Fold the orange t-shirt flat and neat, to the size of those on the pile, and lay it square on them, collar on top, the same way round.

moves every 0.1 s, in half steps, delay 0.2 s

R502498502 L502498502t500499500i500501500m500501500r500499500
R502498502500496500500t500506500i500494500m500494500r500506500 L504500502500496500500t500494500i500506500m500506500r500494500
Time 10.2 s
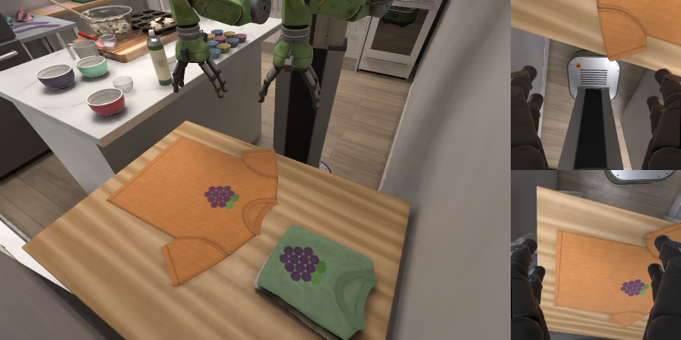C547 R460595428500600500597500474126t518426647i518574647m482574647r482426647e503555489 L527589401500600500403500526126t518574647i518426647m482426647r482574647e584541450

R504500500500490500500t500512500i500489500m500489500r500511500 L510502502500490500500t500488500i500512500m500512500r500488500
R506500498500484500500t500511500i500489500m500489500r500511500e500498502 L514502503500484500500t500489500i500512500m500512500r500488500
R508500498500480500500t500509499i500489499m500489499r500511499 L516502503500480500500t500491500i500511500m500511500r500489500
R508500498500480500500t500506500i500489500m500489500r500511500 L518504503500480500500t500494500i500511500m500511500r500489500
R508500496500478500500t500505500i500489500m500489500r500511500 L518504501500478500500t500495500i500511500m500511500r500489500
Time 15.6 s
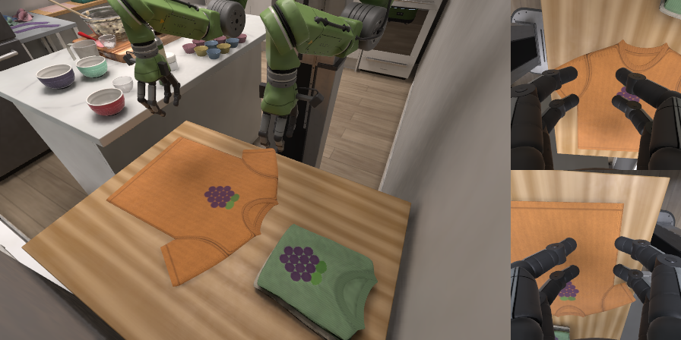C547 R432599411500600500546499589042t518471646i518529646m482529646r482471646e480558469 L513599369500600500454501411042t518529646i518472647m482472647r482528647e569552421

hold
hold
R506496502
hold
hold
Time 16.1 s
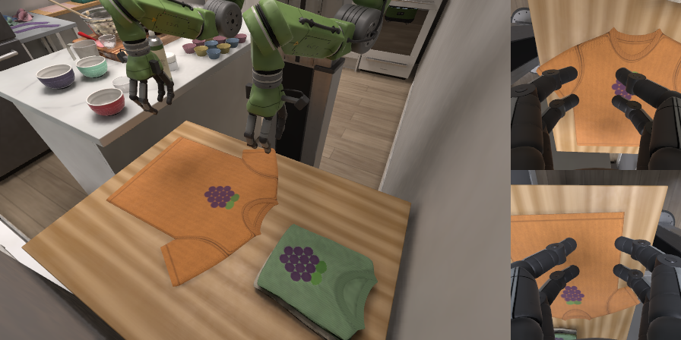C547 R431598413500600500548500588042t518471646i518529646m482529646r482471646e479558468 L511598369500600500452500412042t518529646i518472647m482472647r482528647e566552418

hold
hold
hold
hold
hold
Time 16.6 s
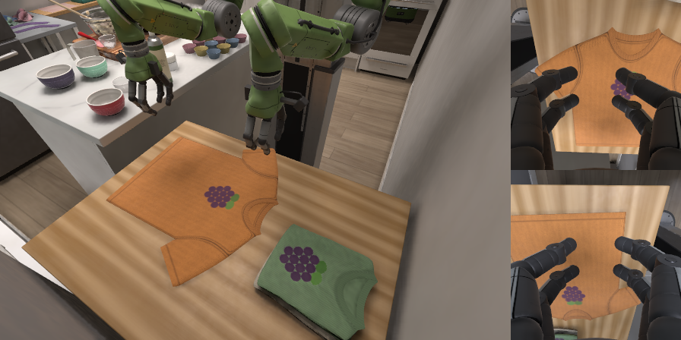C547 R430599412500600500548500588042t518471646i518529646m482529646r482471646e478558467 L510598368500600500452500412042t518529646i518472647m482472647r482528647e566553418

R502506500e500508498 L502506500e498508498
R500522500e498522498 L500522500e498522498
R500536500e500536500 L500536500e500536500
R500548500e500544500 L500548500e500544500
R500554502e500550502 L500554500e500550500
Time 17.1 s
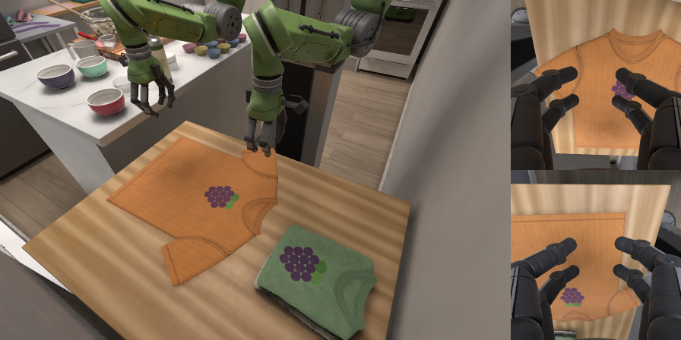C547 R430603412500600500548500588042t518471646i518529646m482529646r482471646e478562467 L510603368500600500452500412042t518529646i518472647m482472647r482528647e566557418

R502550502e500550500 L502550502e500548500
R502544502e500546500 L502546504e500546500
R502540502e500542500 L502542504e500544500
R500530502e498538498 L500530502e498538498
R500514500e498522498 L500514500e498522498
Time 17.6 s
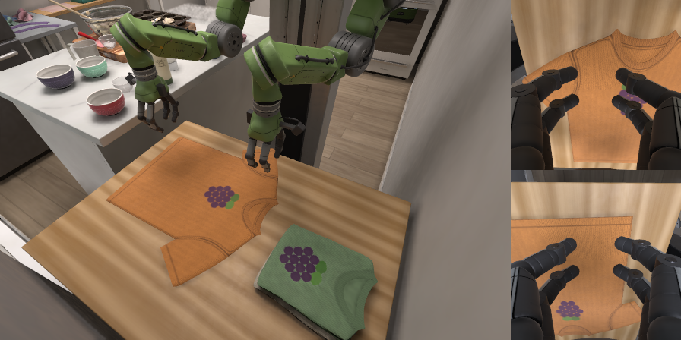C547 R430615412500600500548500588042t518471646i518529646m482529646r482471646e478573468 L510615368500600500452500412042t518529646i518472647m482472647r482528647e566567418

hold
hold
hold
R502500502 L502500502
hold
R500508502 L502508502
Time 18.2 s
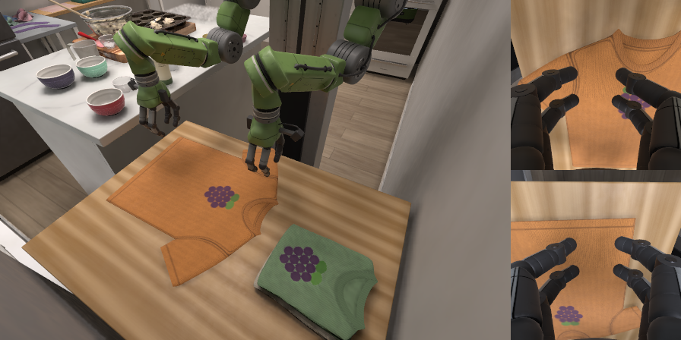C547 R430618412500600500548500588042t518471646i518529646m482529646r482471646e478578467 L510618368500600500452500412042t518529646i518472647m482472647r482528647e566573418

R500516500 L502516500
R502524500 L500524500
R502530500 L500530500
R502534498 L502534500
R500536498 L502536500
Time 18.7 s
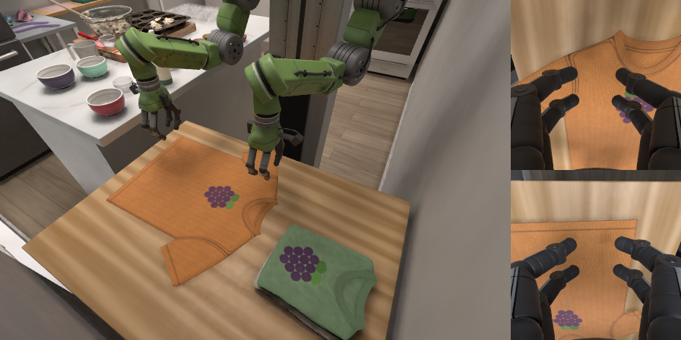C547 R430623412500600500548500588042t518471646i518529646m482529646r482471646e479580468 L510623368500600500452500412042t518529646i518472647m482472647r482528647e566575418

R500538500 L502538500
R502538500 L500538500
R502536500 L500536500
R500534500 L502532500
R500528500 L504530500
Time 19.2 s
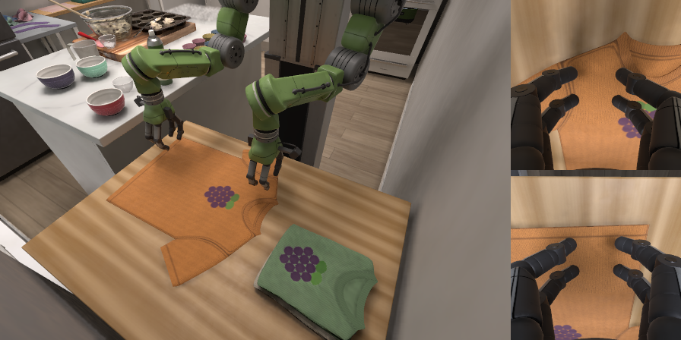C547 R430634411500600500548500588042t518471646i518529646m482529646r482471646e479583468 L510634368500600500452500412042t518529646i518472647m482472647r482528647e567578419

R502522500 L502524500
R502514500 L500514500
hold
hold
R502500502 L502500502
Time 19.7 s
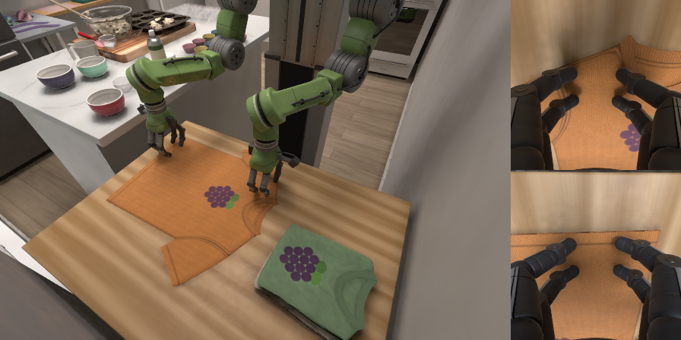C547 R430639411500600500548500588042t518471646i518529646m482529646r482471646e479584469 L510639367500600500452500412042t518529646i518472647m482472647r482528647e567579419

R502502502 L502502502
R502504502 L502504502
R500504502 L500504500
R500504502 L500504500
R500504500 L502504502
R502504500 L502504502
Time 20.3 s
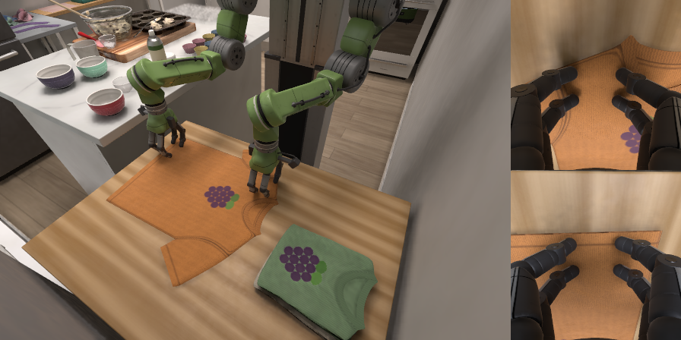C547 R430640411500600500548500588042t518471646i518529646m482529646r482471646e480584469 L510640367500600500452500412042t518529646i518472647m482472647r482528647e567580419

R502504502 L502504502
hold
hold
Rt500502500i500498500m500498500r500503500 Lt500498500i500503500m500503500r500497500
Rt500504500i500495500m500495500r500505500 Lt500495500i500505500m500505500r500495500
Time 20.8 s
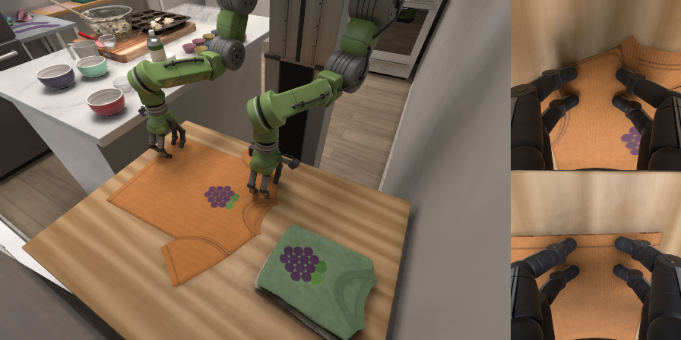C547 R430641411500600500548500588042t518471646i518529646m482529646r482471646e480585469 L510641367500600500452500412042t518529646i518472647m482472647r482529647e567580419

hold
Rt500504500i500495500m500495500r500505500 Lt500495500i500505500m500505500r500495500
Rt500504500i500495500m500495500r500505500 Lt500495500i500505500m500505500r500495500
Rt500504500 L500502500t500495500i500505500m500505500r500495500
Rt500504500i500496500m500495500r500505500 Lt500495500i500505500m500505500r500495500
Rt500504500i500496500m500496500r500505500 Lt500495500i500505500m500505500r500495500
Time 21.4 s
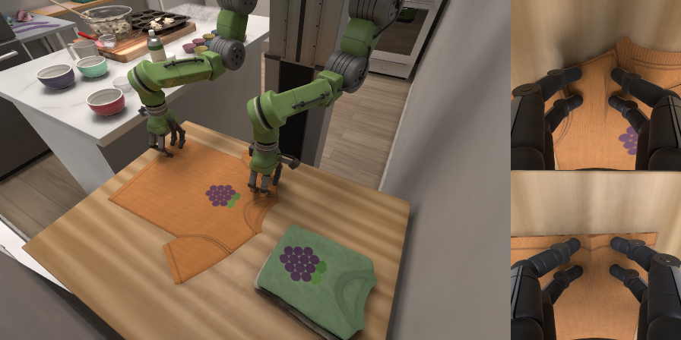C547 R430641411500600500548500588030t518477646i518523646m482523646r482477646e480585469 L510641367500600500452500412028t518522646i518478647m482478646r482522646e567580419

Rt500504500i500496500m500496500 Lt500495500i500505500m500505500r500495500
Rt500504500i500496500m500496500r500505500 Lt500495500i500505500m500505500r500495500
Rt500504500i500496500m500496500r500504500 Lt500495500i500505500m500505500r500495500
Rt500504500i500496500m500496500r500504500 Lt500495500i500505500m500505500r500496500
Rt500504500i500496500m500496500r500504500 Lt500495500i500505500m500505500r500496500
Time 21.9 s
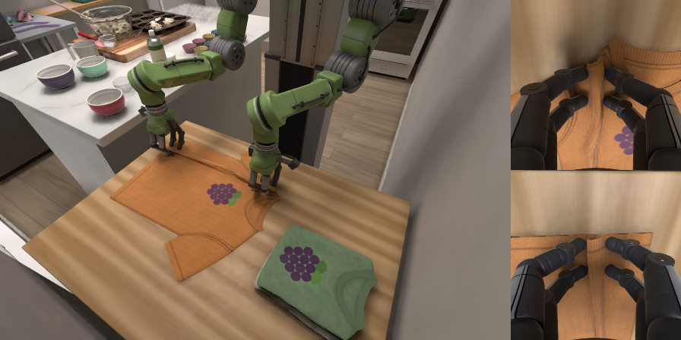C547 R430641411500600500548500588019t518483646i518517646m482517646r482483646e480585469 L510641367500600500452500412014t518515647i518485647m482485646r482516646e567580419

Rt500504500i500496500m500496500r500504500 Lt500495500i500505500m500505500r500495500
Rt500504500i500496500m500496500r500504500 Lt500495500i500505500m500505500
Rt500504500i500496500m500495500r500504500 Lt500495500i500506500m500505500r500495500
Rt500504500i500495500m500495500r500504500 Lt500494500i500506500m500505500r500495500
Rt500504500i500495500m500495500r500505500 Lt500494499i500507499m500506499r500495500
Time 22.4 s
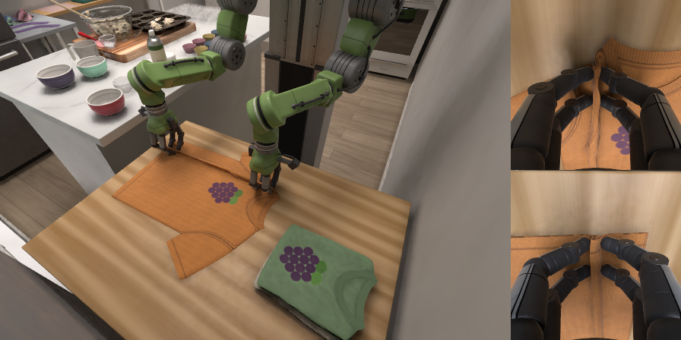C547 R430641411500600500548500588008t518489646i518512646m482512647r482488646e480585469 L510641367500600500452500412002t518509647i518491647m482490647r482510647e567580419

Rt500504500i500495500m500495500r500505500 L502504502t500498499i500503499m500507499r500494500
Rt500505500i500494500m500494500r500505500 Li500503498m500508499r500493499
Rt500505500i500493499m500493499r500506500 Lt500491496i500511495m500510495r500490495
Rt500506500i500497499m500495499r500507500 Lt500480491i500527486m500525486r500475486
Rt500503499i500495498r500504499 Lt500471483i500539474m500537473r500462474
